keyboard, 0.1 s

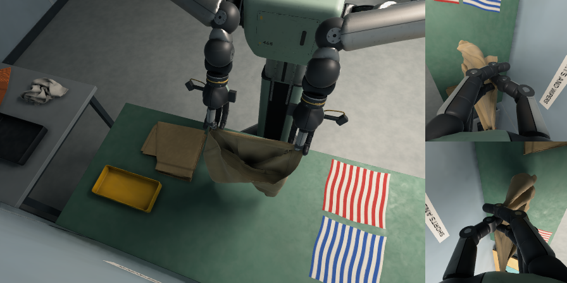R -68 726 441, -15 91 -40, 30 42 85, 0, tips 0 2 141, 23 -13 140, 0 17 148, -23 5 145. L 172 728 357, -14 91 -39, -31 -41 -86, 0, tips 0 -1 140, 23 14 139, 0 -14 150, -23 -6 144. Base. Camera 1280, -9 88 47, 100 10 0

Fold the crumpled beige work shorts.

-
